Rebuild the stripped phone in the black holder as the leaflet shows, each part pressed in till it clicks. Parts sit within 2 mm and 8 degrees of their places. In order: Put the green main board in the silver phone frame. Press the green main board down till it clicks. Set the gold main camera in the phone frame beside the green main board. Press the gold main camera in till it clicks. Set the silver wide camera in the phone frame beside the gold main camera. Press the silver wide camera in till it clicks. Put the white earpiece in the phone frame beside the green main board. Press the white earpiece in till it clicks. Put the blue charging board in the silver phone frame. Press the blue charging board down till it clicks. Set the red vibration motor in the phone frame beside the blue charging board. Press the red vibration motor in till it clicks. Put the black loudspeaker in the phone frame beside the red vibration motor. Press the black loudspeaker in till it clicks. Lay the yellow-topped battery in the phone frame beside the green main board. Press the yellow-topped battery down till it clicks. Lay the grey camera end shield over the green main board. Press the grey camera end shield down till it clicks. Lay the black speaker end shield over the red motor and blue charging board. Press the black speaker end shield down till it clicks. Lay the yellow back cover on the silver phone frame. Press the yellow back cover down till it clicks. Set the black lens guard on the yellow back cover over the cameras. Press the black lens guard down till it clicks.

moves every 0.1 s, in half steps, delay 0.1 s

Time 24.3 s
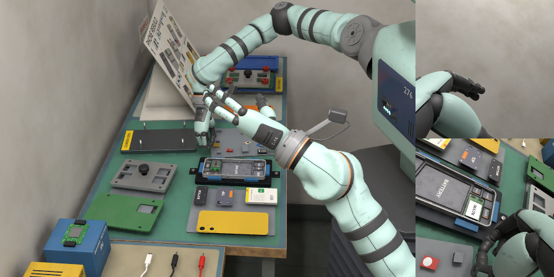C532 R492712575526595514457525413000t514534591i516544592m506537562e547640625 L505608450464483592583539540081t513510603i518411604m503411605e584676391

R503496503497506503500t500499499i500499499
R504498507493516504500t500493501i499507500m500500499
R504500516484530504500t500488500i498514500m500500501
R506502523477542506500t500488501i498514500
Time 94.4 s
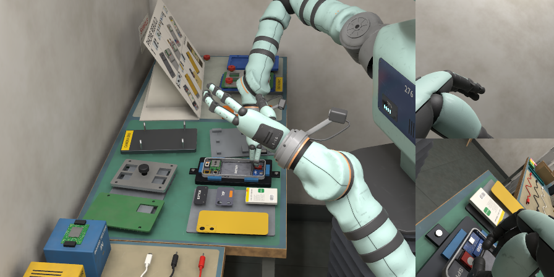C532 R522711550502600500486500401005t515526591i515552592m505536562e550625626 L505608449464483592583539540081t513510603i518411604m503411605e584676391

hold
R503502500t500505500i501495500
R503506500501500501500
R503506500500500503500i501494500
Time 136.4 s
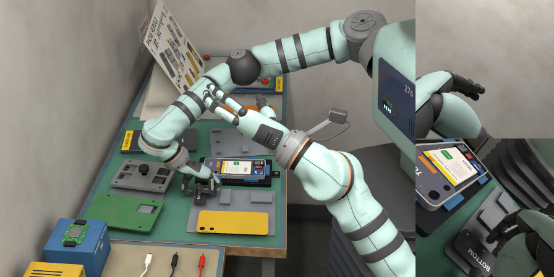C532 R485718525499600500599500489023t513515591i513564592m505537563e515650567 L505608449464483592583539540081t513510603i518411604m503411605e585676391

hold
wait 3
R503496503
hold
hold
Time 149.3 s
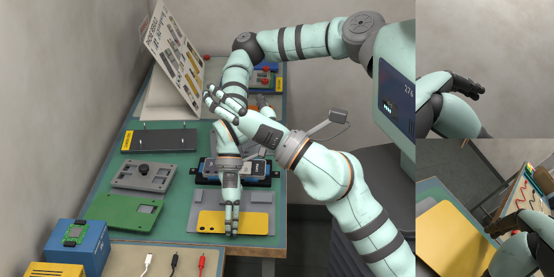C532 R504715498500600498489498401081t513489603i517588605m503590605e520647590 L505608449464483592583539540081t513510603i518411604m503411605e585676391

hold
hold
Rt500509501i500496500m500496500
Rt500511501i500495500m500495500
Rt500510501i500496500m500495500
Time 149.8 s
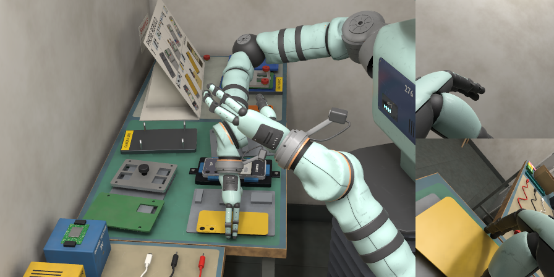C532 R504716498500600498489498401079t513494604i517584606m503588605e520648590 L505608449464482592583539540081t513510603i518411604m503411605e585676391

Rt500502501i500504499m500494500
Rm500495500
Rt500506501i500502499m500500501
Rt500508501
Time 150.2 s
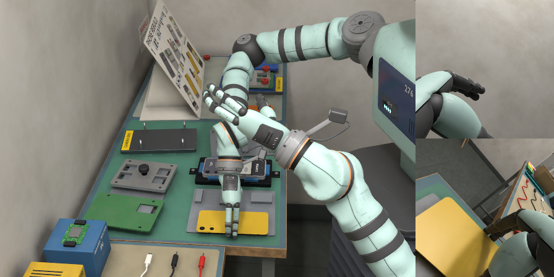C532 R504716498500600498489498401077t513495604i517586605m503583605e520648590 L505608449464483592583539540081t513510603i518411604m503411605e585676391

Ri500499500
Rt499504501m500497500
hold
hold
R501488501
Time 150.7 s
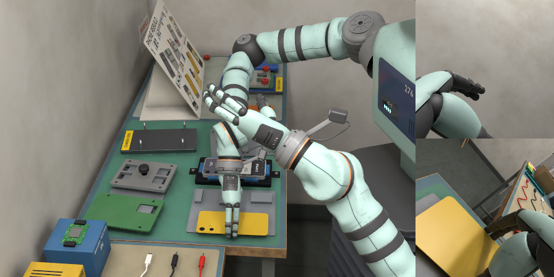C532 R504716498500600498489498401075t513498605i517586605m503586605e520648590 L505608449464483592583539540081t513510603i518411604m503411605e585676391

R501476501
R503466500
R501464501
R503468508
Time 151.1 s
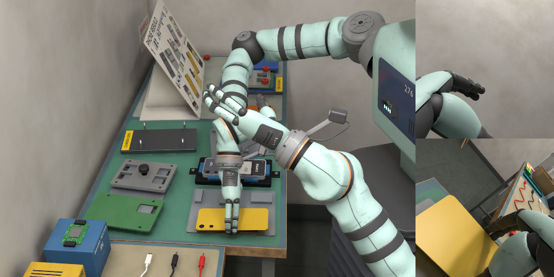C532 R504712498500600498489498401075t513498605i517586605m503585605e520646590 L505608449464482592583539540081t513510603i518411604m503411605e585676391

R504476518
R504486544
R506494568501500499500
R506498582
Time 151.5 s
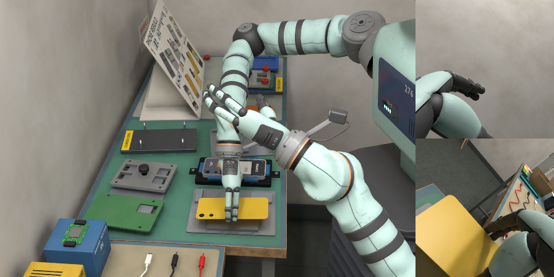C532 R504707503499600498489498401075t513498605i517586605m503585605e521642595 L505608449464482592583539540081t513510603i518411604m503411605e585676391

R506498588
R509498588
R507498586
R506498588
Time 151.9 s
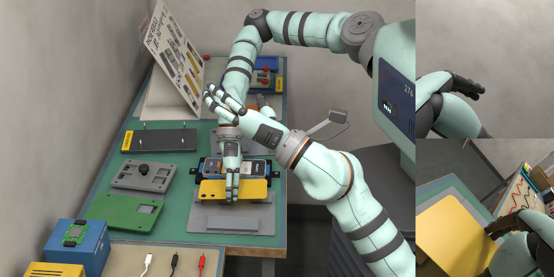C532 R506707522500600499489498401075t512498605i517586605m503585605e530637609 L505607449464483592583539540081t513510603i518411604m503411605e585676391

R506498588
R507498586503502500500
R507498581
R504498561
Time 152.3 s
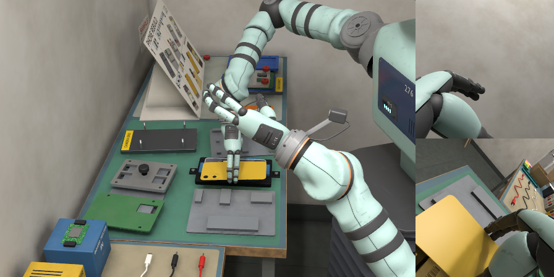C532 R507707541500600499488499401075t512498605i517586605m503585605e542632621 L505608449464483592583539540081t513510603i518411604m503411605e585676391

R501498538
R501498518
hold
hold
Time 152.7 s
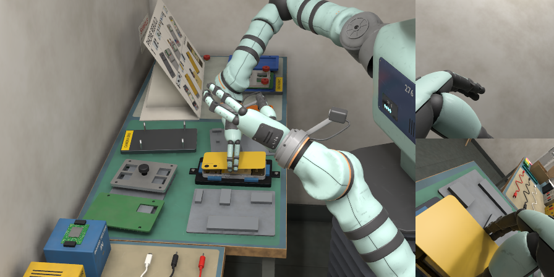C532 R507708551500600499488499401075t512498605i517586605m503585605e547629625 L505607450464483592583539540081t513510603i518411604m503411605e585676391

hold
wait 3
R503498497
hold
hold
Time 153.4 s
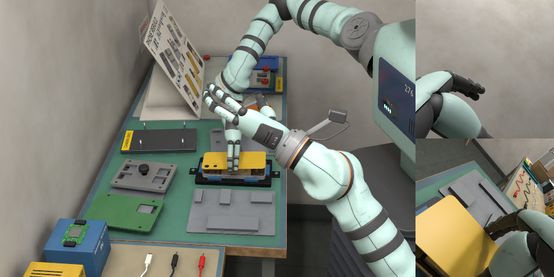C532 R507708551500600500488500401075t512498605i517586605m503585605e547629625 L505608450464483592583539540081t513510603i518411604m503411605e585676391

hold
R504504501499500504500
R506512503497500508500t501504500e501498501
R504516504497500508500e500502500
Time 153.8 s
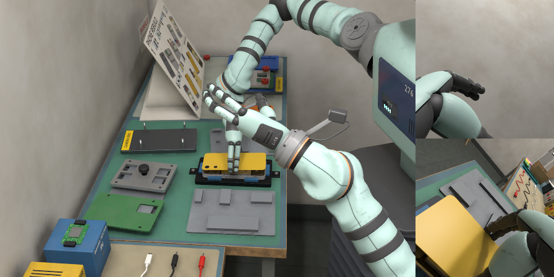C532 R508709551498600499488499401075t513498605i517586605m503585605e547629625 L505608449464483592583539540081t513510603i518411604m503411605e585676391

R503514503499502507500
R503510500
R503508500
hold
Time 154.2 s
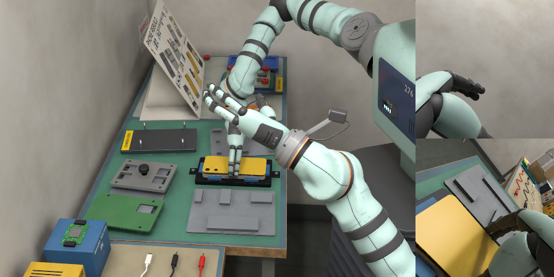C532 R508712551494600498487497401075t513498604i517586605m503585605e548630625 L505607450464483592583539540081t513510603i518411604m503411605e585676391

hold
hold
R503494500499498501500
hold
R501498499
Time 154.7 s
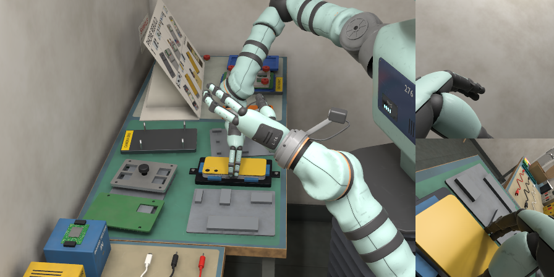C532 R508713551494600498488497401075t513498604i517586605m503585605e548630625 L505608450464483592583539540081t513510603i518411604m503411605e585676391

R501502499501498501500
hold
Rt499504500
hold
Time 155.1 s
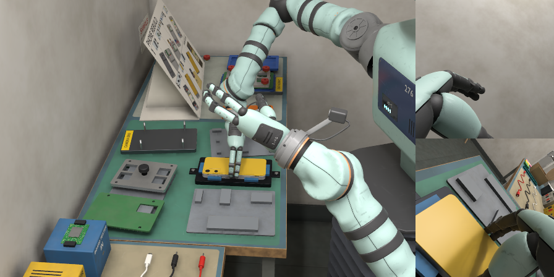C532 R508713551493600498489497401075t513498604i517586605m503585605e548631625 L505608450464483592583539540081t513510603i518411604m503411605e585676391

hold
Rt499503501m500498500
Rt500501500m500499500
Rt500499500i500501500m500501500
Rt500499500i500502500
Rt500498500i500502499m500502500
Rt500497500i500502499m500503500
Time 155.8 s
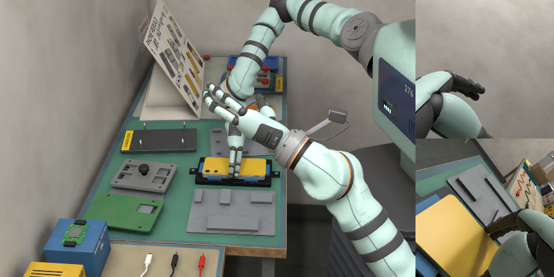C532 R508713551493600498489497401078t513497604i517588605m503586605e548631625 L505608449464483592583539540081t513510603i518411604m503411605e585676391

Rt500494499i500503499
Rt500494499
Rt500497499i500503499
Rt500499500i501500500
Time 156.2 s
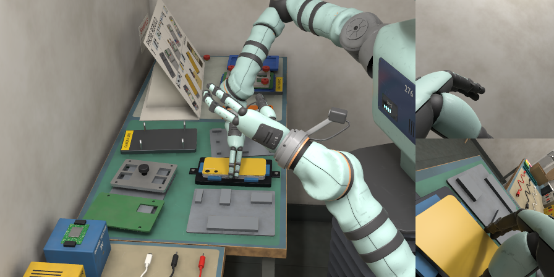C532 R508713551493600498489497401081t513491603i517589604m503589605e548631625 L505608450464483592583539540081t513510603i518411604m503411605e585676391

R503496500
R503488500i500499500
R501480499
R501476499
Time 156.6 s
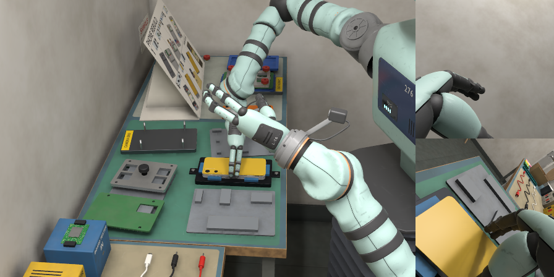C532 R508712551493600498489497401081t513490603i518588604m503589605e548630625 L505608450464483592583539540081t513510603i518411604m503411605e585676391

R503476500
R503484500
hold
hold
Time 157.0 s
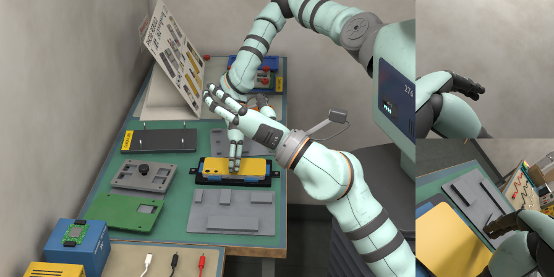C532 R508708551493600498489497401081t513490603i518588604m503589605e549628626 L505607449464483592583539540081t513510603i518411604m503411605e585676391

R500498500499500499500t500502501i500494501m500497500
R500498500500500497500t500508501i500488501m500492500
R501500499t500512501i500485501m500488500
R500500497500498497500t500511501i500487500m500488500
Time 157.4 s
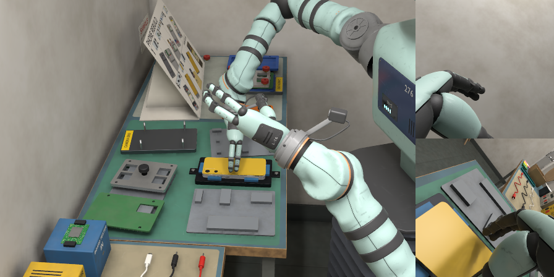C532 R508708551494600498489497401075t513494604i518579605m503584605e549628626 L505608450464483592583539540081t513510603i518411604m503411605e585676391

R501500499501498496500t500509500i500495500m500488500
R501500499i500497500m500495500
R500500500501500499500t500503498m500496500
R500500500501500496500t500500499i500495500m500497500
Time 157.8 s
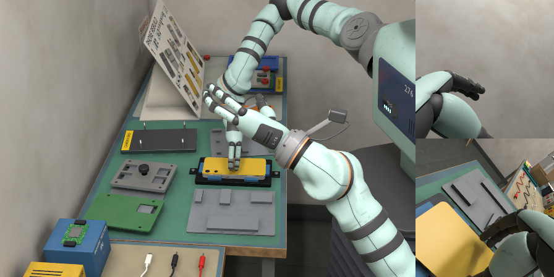C532 R507709551496600498490498401054t513505605i518571605m503572605e548629625 L505608450464483592583539540081t513510603i518411604m503411605e585676391

R501500499501498496500t501519499i500485499m500491499
R501500499t500502500i500499500m500499500
R501500499500500497500t500499500i500505500
R501502499501500496500t499494500
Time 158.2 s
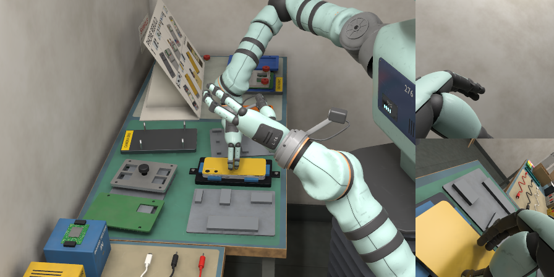C532 R507710551499600499491499400043t513511605i518566605m503568605e547630624 L505608450464483592583539540081t513510603i518411604m503411605e585676391

R500504500
R500506500
hold
hold
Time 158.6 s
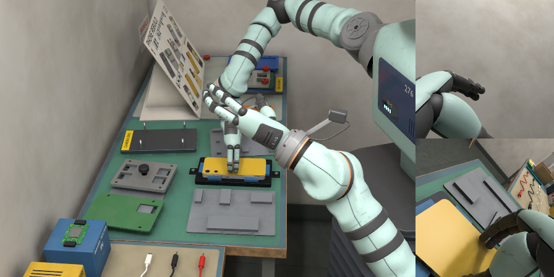C532 R507711551500600500491500400048t512509604i518569605m503569605e546631624 L505607449464483592583539540081t513510603i518411604m503411605e585676391

R503500500500502500500m500501500
hold
R503500500500504500500t501501500
hold
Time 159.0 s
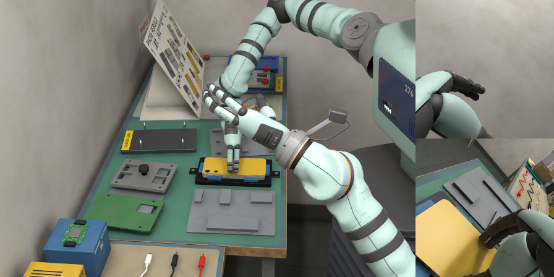C532 R507711551500600500489500401048t512509604i518569605m503569605e546631624 L505608449464483592583539540081t513510603i518411604m503411605e585676391

R503500500500502500500m500501501
hold
hold
R503506500
R501510501m500502500
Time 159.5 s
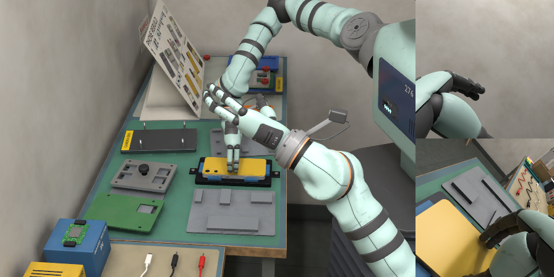C532 R507711551500600499488499401048t512509604i518569605m503569605e546631624 L505607449464483592583539540081t513510603i518411604m503411605e585676391

R501516501
R501522501t501501500m500502501
R501526501
R503530503500500500500m500503501
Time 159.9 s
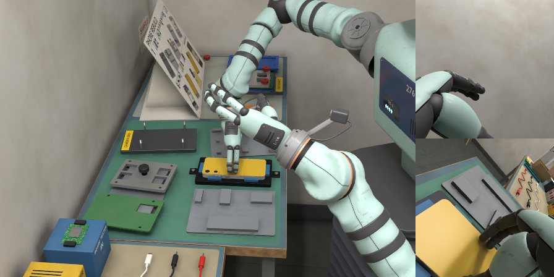C532 R507712551500600499488499401048t512508604i518569605m503568605e546632624 L505607449464482592583539540081t513510603i518411604m503411605e585676391

Rt502503501
R497500503t502504501
hold
Rm500502501
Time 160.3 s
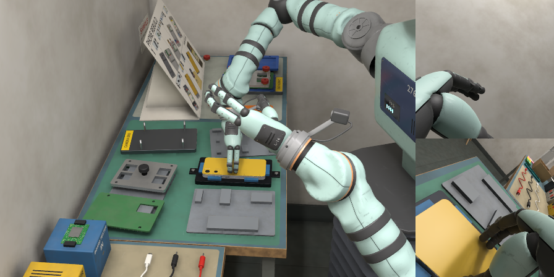C532 R507711551500600500488500401048t513509605i518569605m503569605e546631624 L505608449464482592583539540081t513510603i518411604m503411605e585676391

Rt499501500m500501501
hold
Rm500500501
R507496501
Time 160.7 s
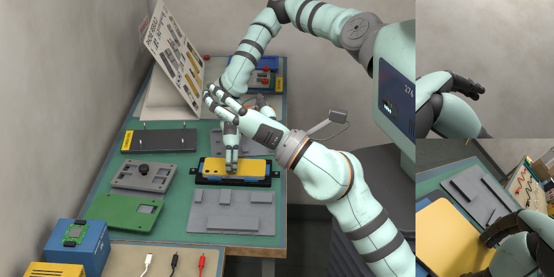C532 R506711551500600499488499401048t514510605i518570605m504570605e546631624 L505607449464483592583539540081t513510603i518411604m503411605e584676391

R510492501
R508486500t499500500m500499500
R506482500m500499499
Rm500499499
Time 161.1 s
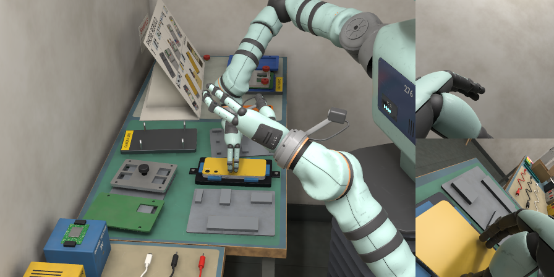C532 R507710551500600499488499401048t513510605i518570605m504570606e547630624 L505608450464483592583539540081t513510603i518411604m503411605e584676391

hold
R501496499
hold
L503498500
Rt500497500i500502501m500496499
Rt500491501i498509501m500485491
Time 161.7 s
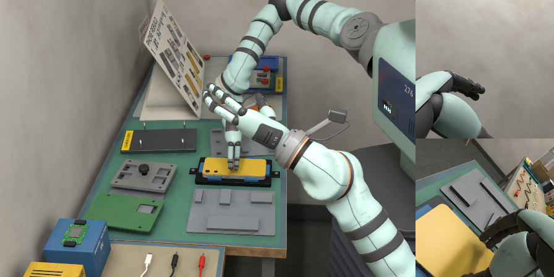C532 R508709551500600499488499401047t513510605i518570605m504569605e547629625 L505608450464483592583539540081t513510603i518411604m503411605e585676391

Rt500485500i496515500m501473477
Rt500484498i496515498m501473467
Rt500488498m503484468
Ri499504498m501494484
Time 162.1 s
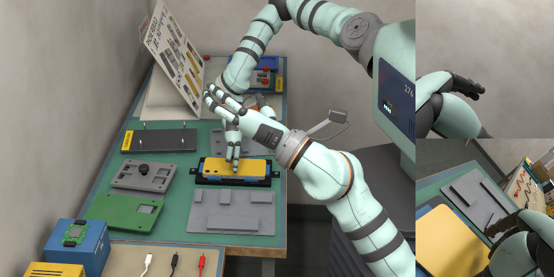C532 R508709551500600499488499401055t512496605i514585605m504542583e547629625 L505608450464483592583539540081t513510603i518411604m503411605e585676391

Rm500498494
Rm500500496
hold
R503498503500504500500t500508501i499496500
